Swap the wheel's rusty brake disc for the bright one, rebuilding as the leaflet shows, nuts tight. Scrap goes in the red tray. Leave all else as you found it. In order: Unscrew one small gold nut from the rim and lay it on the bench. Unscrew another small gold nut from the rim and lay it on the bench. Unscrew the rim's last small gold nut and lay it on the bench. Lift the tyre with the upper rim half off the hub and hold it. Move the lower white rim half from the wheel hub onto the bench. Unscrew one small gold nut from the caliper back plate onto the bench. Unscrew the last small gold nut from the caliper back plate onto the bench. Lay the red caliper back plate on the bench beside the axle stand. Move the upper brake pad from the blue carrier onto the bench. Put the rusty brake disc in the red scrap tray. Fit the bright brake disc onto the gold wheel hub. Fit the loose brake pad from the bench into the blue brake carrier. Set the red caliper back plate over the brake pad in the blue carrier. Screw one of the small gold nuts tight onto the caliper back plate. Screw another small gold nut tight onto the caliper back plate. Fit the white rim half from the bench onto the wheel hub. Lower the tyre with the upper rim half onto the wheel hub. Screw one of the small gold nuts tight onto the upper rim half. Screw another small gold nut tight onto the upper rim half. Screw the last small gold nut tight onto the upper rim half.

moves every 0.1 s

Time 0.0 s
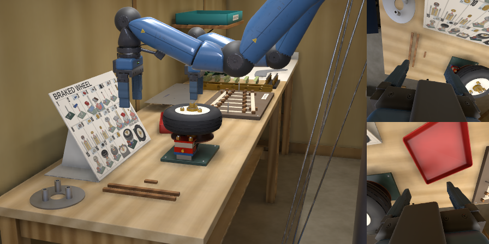C515 R511598698500600500524500597094e583553665 L460575576500600500524500597094e534540558

hold
B502498503
B507493508
B511489512
B509490510
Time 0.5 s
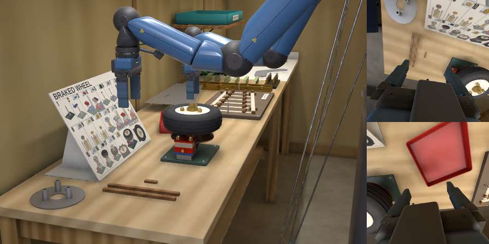C515 R507598698500600500522500598094e580553667 L459575576500600500522500598094e533540560

L498501503
hold
hold
hold
hold
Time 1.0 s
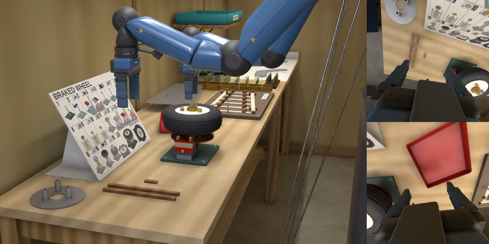C515 R506598699500600500521500598094e578553668 L459575576500600500521500598094e533540561

hold
hold
R499501502
hold
hold
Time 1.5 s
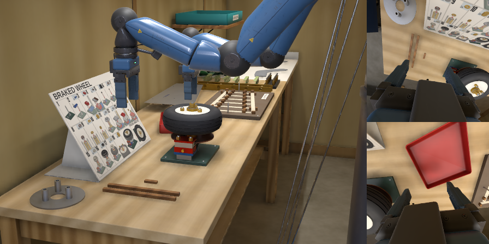C515 R506598700500600500521500598094e578553668 L458575577500600500521500598094e533540561

R511498492491504498494 L505499505501510503460
R519499486482508496500 L508499513501520506460
R525499483476512500500 L512500520500528506460
R528499480471516506500 L514500525499534505500
R532497476465519510500 L518500528498540504460
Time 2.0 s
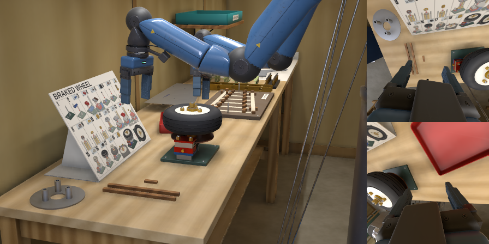C515 R517598690492591460540539583088e586555670 L464575586492600502564504577071e539545563

R534495473460519511500 L520499530498545504460
R533494473457515513500 L521499530497547504460
R529495476459512517500 L521500531497547503465
R523498482464510521500 L520500531496547503500
R518502487471509524500 L520500532496547503500
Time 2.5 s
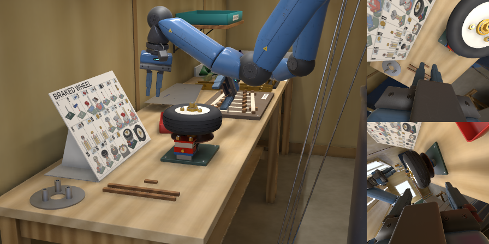C515 R533596678456535417531593522088e604560664 L475575603488599505599512498019e548549568

R514509490479509524500 L520500532496547503500
R512515492486510521500 L521500532496547503500
R507515496491508516500 L521500531496547503500
R503513498495505512500 L521500531496547503500
R500507500 L520500530496547503500
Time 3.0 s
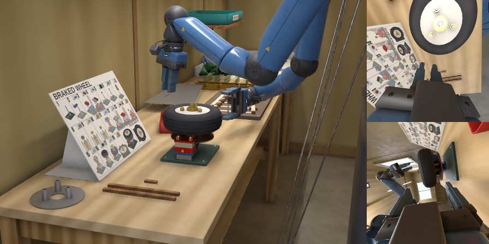C515 R537603675439500421500600500088e607560663 L487575620488599508559514421019e553550573

R500502500500501501500 L519501529495547502500
L517503525495545501500
R500500500 L515505520495541500500
L513509516495535499500
L510513512495528497500
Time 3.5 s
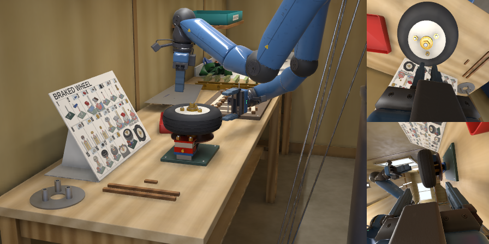C515 R537603676438500421500600500088e607560663 L496578632493600505487505401019e555549578

L507514508495521496500
L504512503496515496500
L502507501498508497500
hold
hold
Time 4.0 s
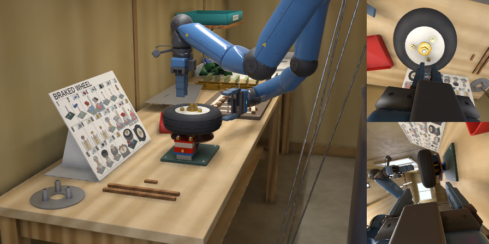C515 R537603676438500421500600500088e607560663 L497583633499600501469501405019e554547581

hold
hold
L500508499
L501515498499499500500
L501516498
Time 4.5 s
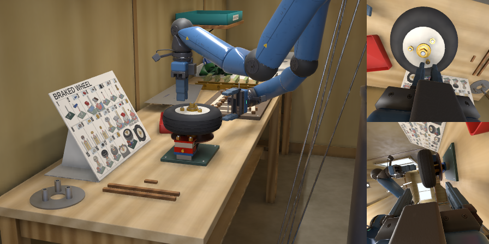C515 R537603676438500421500600500088e607560663 L497587633499600500470500405019e554548580

L501514499499500499500
L501512499
L500510500
L500509500
L500506500
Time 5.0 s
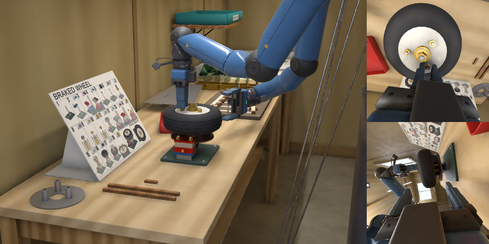C515 R537603676438500421500600500088e607560663 L497593633500600500470500405019e555548580

L500503500
hold
hold
L500500500500500500481
hold
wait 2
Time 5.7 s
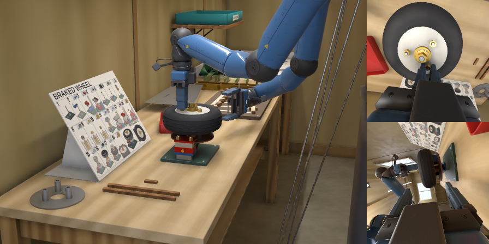C515 R537603676438500421500600500088e607560663 L497593633500600500470500405012e555548580

hold
hold
L500499500501496500500
L500499500501477500500
L500499500500457500500
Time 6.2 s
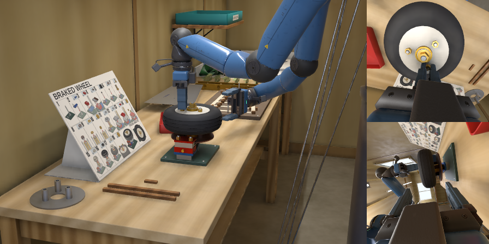C515 R537603675438500421500600500088e607560663 L497593632501600500493500400012e555548579

L500499501500448501500
L499499502500446501500
L499499501500446500500
L499499501500447500500
L499499501500447500500
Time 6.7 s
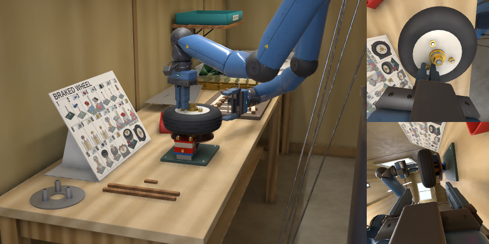C515 R537603676438500421500600500088e607560663 L497593633500600499580499440012e555548579

L499500501500447501500
L500500501501446501500
L500500501501446500500
L500500501500447500500
L500500501500447500500
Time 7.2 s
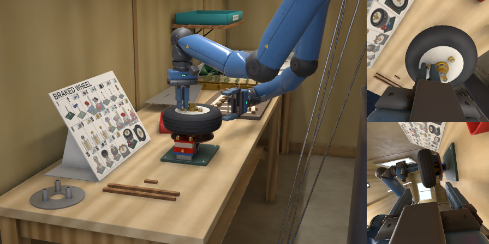C515 R537603675438500421500600500088e607560663 L497593633500600500593500536012e555548579

L500500501500447500500
L500500501501447500500
L500500501501447500500
L500500501500446500500
L500500501500446500500
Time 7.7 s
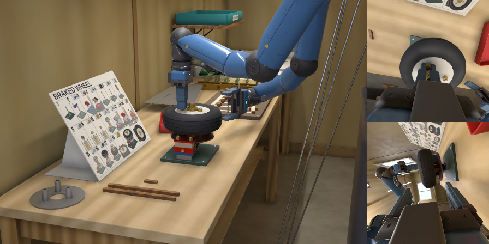C515 R537603675438500421500600500088e607560663 L497593632500600499518501598012e555548580

L500500501501447500500
L500500501501447500500
L501500501500447500500
L501500501500447500500
L500500501501447500500
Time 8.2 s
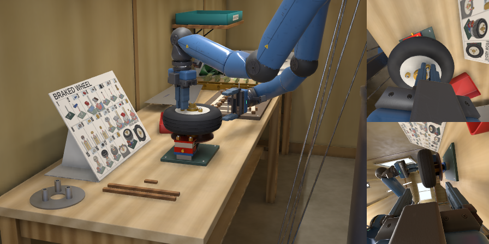C515 R537603675438500421500600500088e607560663 L497593632500600500427500568012e555548579

L500500502501446500500
L500500502500446500500
L500500502500447500500
L500500501500451500500
L500500501500469500500
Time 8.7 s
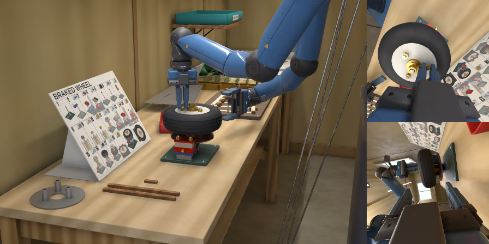C515 R537603675438500421500600500088e607560663 L497593632500600500402500481012e555548580

hold
hold
L500500501501500500500
hold
L500500501500500500510
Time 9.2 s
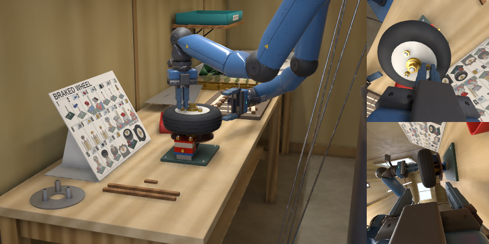C515 R537603675438500421500600500088e607560663 L497593632500600500403500476012e555548579

L500500501500501500507
hold
hold
L500499500
L500490500
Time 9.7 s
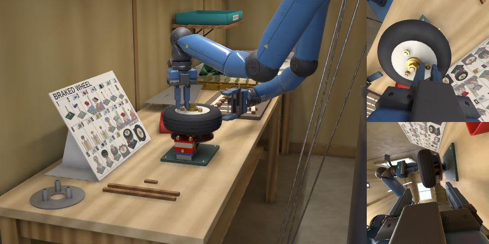C515 R537603676438500421500600500088e607560663 L497593633500600500403500477019e555548580

L501483500500504500500
L501487500500522500500
L500495500500542500500
L500499500500551500500
L500500500500553500500
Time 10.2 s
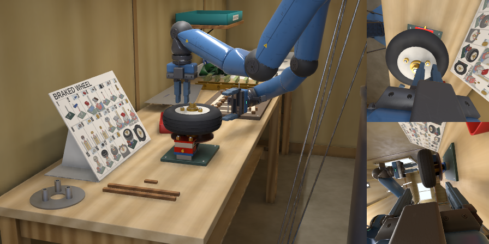C515 R537603676438500421500600500088e607560663 L497588633500600500408500538019e554548580

L500500499500553500500
L500500499500553500500
L500500500500553500500
L500500500500553500500
L500500500500553500500
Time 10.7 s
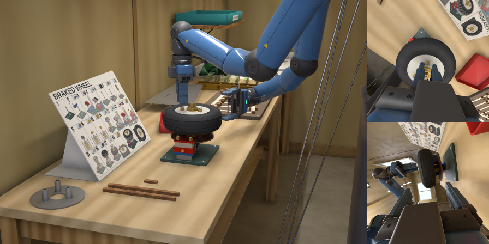C515 R537603676438500421500600500088e607560663 L497588633500600500483500599019e555548580

L500500500500554500500
L500500500500554500500
L500500500500553500500
L501499500500553500500
L501499500500553500500
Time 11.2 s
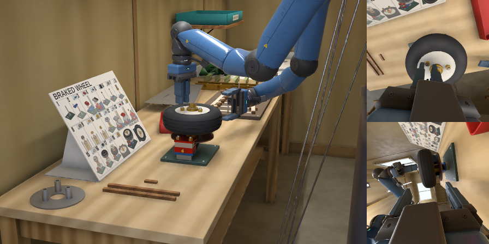C515 R537603676438500421500600500088e607560663 L497588633500600500574500567019e555548580

L500500500500553500500
L500500500500553500500
L500499500500553500500
L500499500500553500500
L500500500500553500500
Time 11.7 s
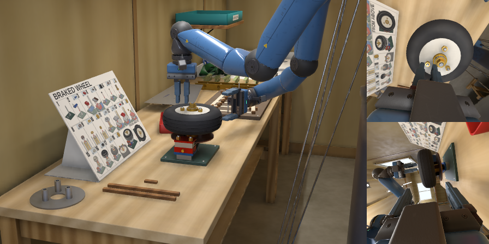C515 R537603676438500421500600500088e607560663 L497588633500600500596500473019e555548580

L500500500500553500500
L500500500500553500500
L500500500500553500500
L500500499500553500500
L500500499500553500500
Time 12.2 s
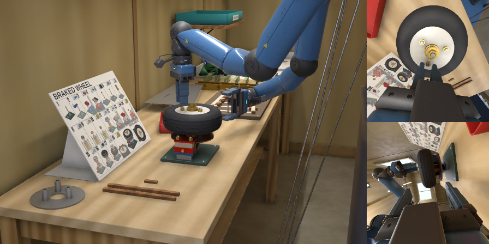C515 R537603676438500421500600500088e607560663 L497588633500600500529500404019e554548580

L501500500500553500500
L501501500500550500500
L500508500500531500500
L500514500500511500500
L500512500
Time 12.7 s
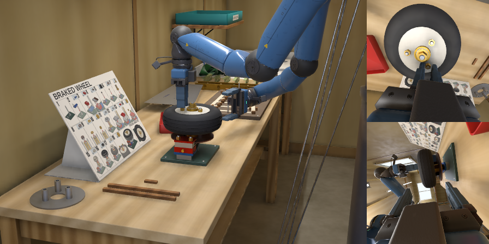C515 R537603676438500421500600500088e607560663 L497593633500600499471500404019e555548580

L500506500
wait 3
L500500500500500500481
hold
L500499500
hold
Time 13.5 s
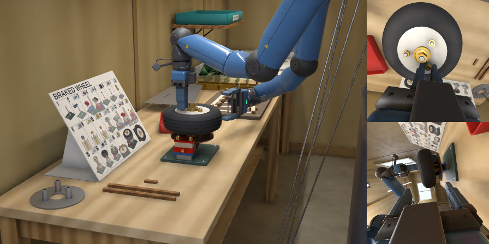C515 R537603676438500421500600500088e607560663 L497593633500600500471500404019e555548580

hold
hold
L500500500500488501500
L500500500500467501500
L500500500500452500500
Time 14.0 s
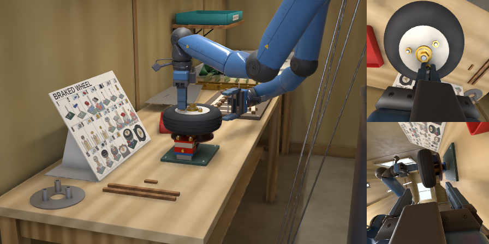C515 R537603676438500421500600500088e607560663 L497593633500600500494500400012e555548579

L500500500501447500500
L500500500500447500500
L500500501500447500500
L500500501500447500500
L500500500500447500500
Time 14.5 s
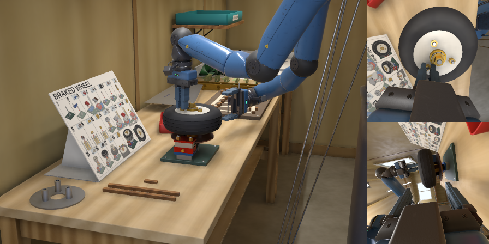C515 R537603675438500421500600500088e607560663 L497593633500600500581500441012e555548579

L500500500500447500500
L500500500500447500500
L500500500500447500500
L500500501500447500500
L500500501500446500500
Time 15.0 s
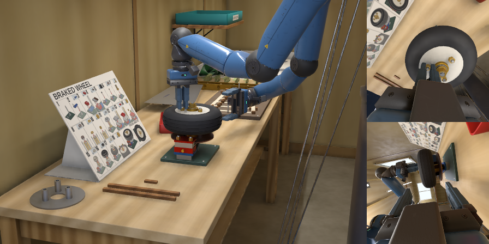C515 R537603675438500421500600500088e607560663 L497593633500600500593500537012e555548580

L500500500500447500500
L500500500500447500500
L500500500500447500500
L500500500500447501500
L500500500500447501500
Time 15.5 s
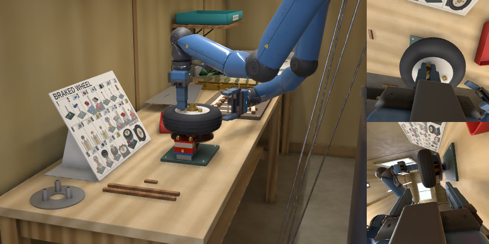C515 R537603676438500421500600500088e607560663 L497593633500600500518500598012e555548579

L500500500500447500500
L500500501500447500500
L500500501500446500500
L500500500501446500500
L500501500501447500500
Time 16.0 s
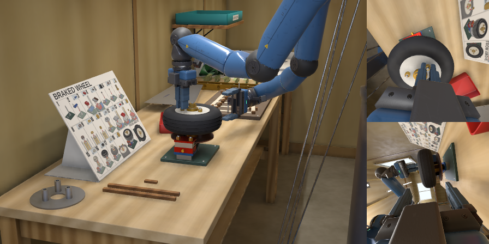C515 R537603675438500421500600500088e607560663 L497593633500600500426500568012e555548579

L500501500500447500500
L500501500500447500500
L500501500500447500500
L500501500500459500500
L500501501500480500500
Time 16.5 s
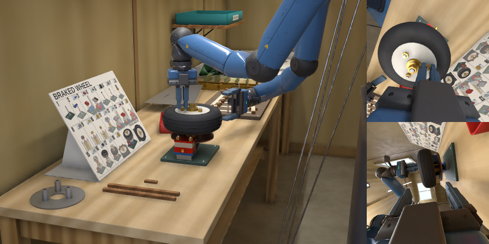C515 R537603675438500421500600500088e607560663 L497593633500600500402500481012e555548579

hold
hold
L500501500500501500510
L500501500500501500507
hold
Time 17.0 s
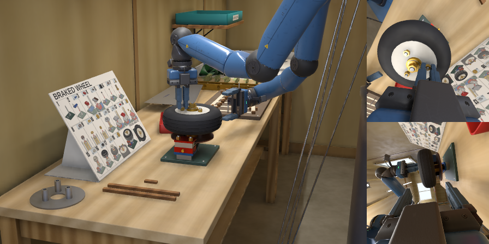C515 R537603675438500421500600500088e607560663 L497593633500600500403500476019e555548579

hold
L501499500
L501490500
L500482500500503500500
L500487500500522500500
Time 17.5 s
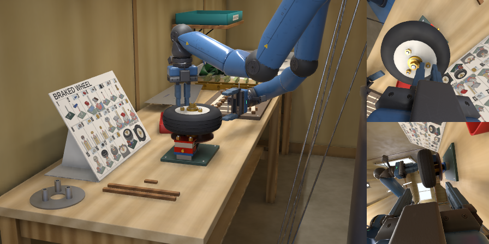C515 R537603676438500421500600500088e607560663 L497589633500600500402500479019e555548580

L500496500500542500500
L500499500500552500500
L500499500500553500500
L500500500500553500500
L500500500500553500500
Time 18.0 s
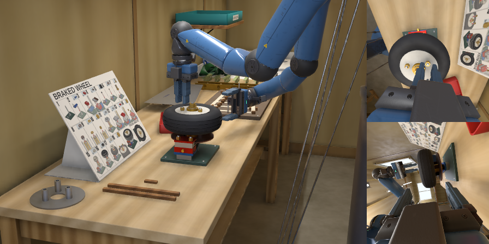C515 R537603676438500421500600500088e607560663 L497588633500600500423500564019e555548580

L500500500500553500500
L500500500500553500500
L500500500500553500500
L500500500500554500500
L500500500500554500500
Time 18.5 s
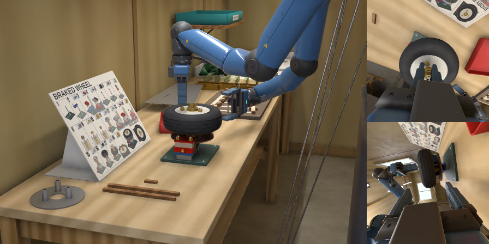C515 R537603676438500421500600500088e607560663 L497588633500600500514500599019e555548580

L500500499500553500500
L501499499500553500500
L501499500500553500500
L500500501500553500500
L500500500500553500500
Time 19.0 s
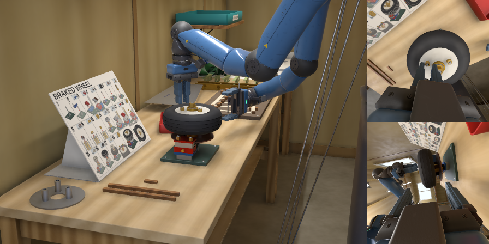C515 R537603676438500421500600500088e607560663 L497588633500600500591500541019e555548580

L500499500500553500500
L500500500500553500500
L500500500500553500500
L500500500500553500500
L500499500500553501500
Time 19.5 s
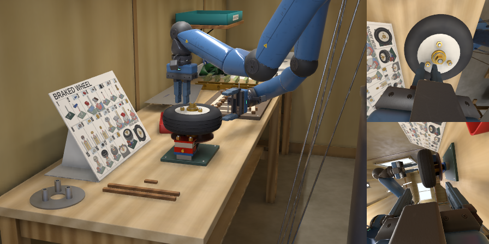C515 R537603676438500421500600500088e607560663 L497588633500600500584500445019e554548580

L500499500500553501500
L501500500500553500500
L500500500500553500500
L500500499500553500500
L500501499500550500500
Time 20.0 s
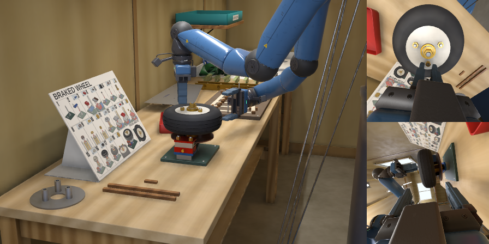C515 R537603676438500421500600500088e607560663 L497588633500600500499500400019e555548580

L500508500500531500500
L500515500500511500500
L501512500
L500505500
hold
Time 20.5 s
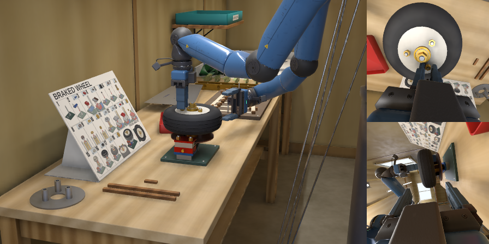C515 R537603676438500421500600500088e607560663 L497593633500600500471500404019e555548579

hold
L500500500500500500481
hold
hold
hold
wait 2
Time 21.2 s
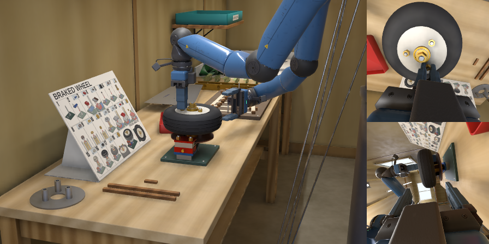C515 R537603675438500421500600500088e607560663 L497593633500600500471500404012e555548579

L501500500500496500500
L501500500500477500500
L501500500500458500500
L501500500500449500500
L501500500500447500500
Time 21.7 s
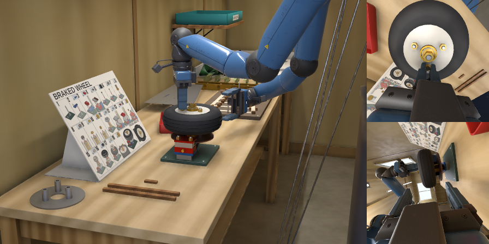C515 R537603675438500421500600500088e607560663 L497593633500600500524500403012e555548579

L501500500500447500500
L501500501500447500500
L500500501500447500500
L500500500500447500500
L500500500500446500500
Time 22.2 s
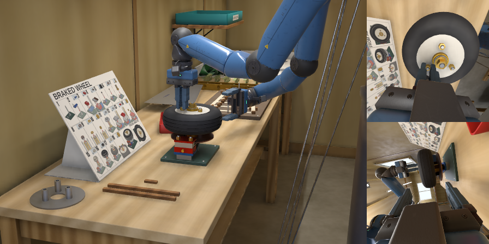C515 R537603675438500421500600500088e607560663 L497593633500600500595500468012e555548579

L500500501500446500500
L500500501500447500500
L500500500501447500500
L500500500501447500500
L500500501500447500500
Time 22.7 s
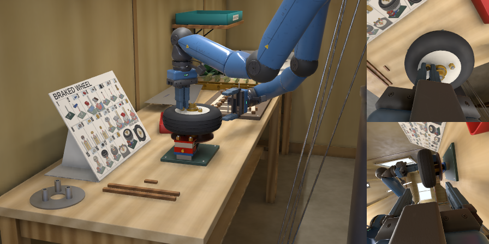C515 R537603675438500421500600500088e607560663 L497593633500600500578500563012e555548579

L500500501500447500500
L500500501500447500500
L500500500501447500500
L500500500501447500500
L500500500500447500500
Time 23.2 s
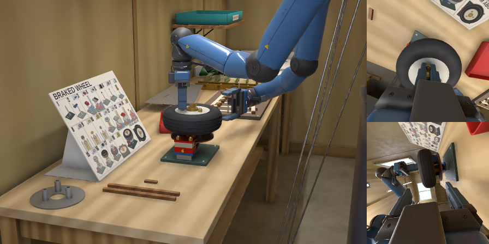C515 R537603676438500421500600500088e607560663 L497593633500600500488500599012e555548579

L500500500500447500500
L500500500500446500500
L500500500500446500500
L500500500500447500500
L500501500500447500500
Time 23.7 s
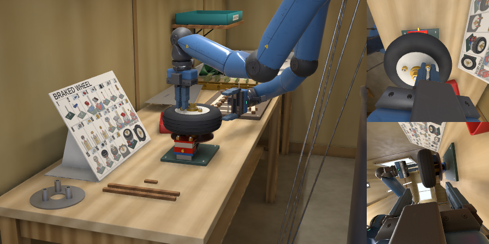C515 R537603676438500421500600500088e607560663 L497593633500600500410500543012e555548579

L500501500500447500500
L500501500500451500500
L500501500500469500500
hold
hold
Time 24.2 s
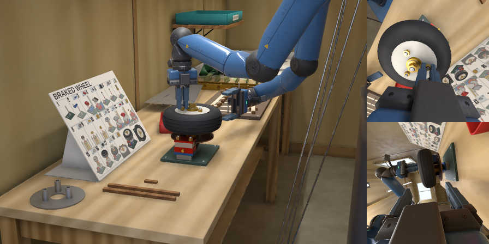C515 R537603675438500421500600500088e607560663 L497593633500600500403500477012e555548579

hold
L500501500500500500510
L500501500500500500507
hold
hold
hold
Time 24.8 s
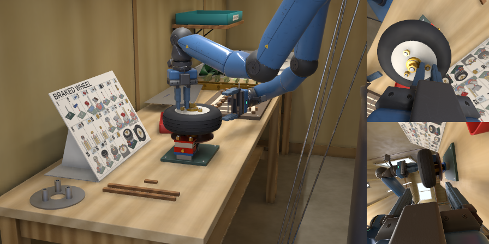C515 R537603676438500421500600500088e607560663 L497593633500600500403500476019e555548579

hold
L501494500
L501485500
L500484500500512500500
L500491500500534500500
